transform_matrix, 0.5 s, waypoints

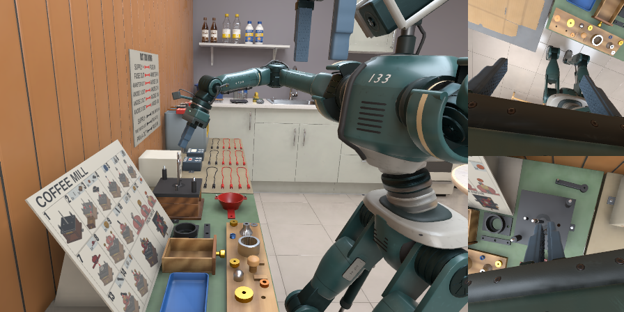R 527 -341 982, 43 13 -89, 27 -96 -1, 7. L 350 261 1249, 0 0 -100, 0 -100 0, 110. Base. Camera 533 688 1224, -16 -95 -26, -99 16 3
right matrix: 0.860 0.269 0.434 0.527 0.236 -0.963 0.129 -0.341 0.453 -0.009 -0.891 0.982; gripper: 0.007
left matrix: 1.000 0.000 0.000 0.350 0.000 -1.000 -0.001 0.261 0.000 0.001 -1.000 1.249; gripper: 0.110
base: 0.000 0.000 0.000

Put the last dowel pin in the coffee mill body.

right matrix: 0.852 0.285 0.439 0.535 0.255 -0.959 0.127 -0.359 0.457 0.003 -0.889 0.900; gripper: 0.000
left matrix: 1.000 0.001 0.000 0.350 0.001 -1.000 0.000 0.261 0.000 0.000 -1.000 1.248
base: -0.001 0.000 0.000
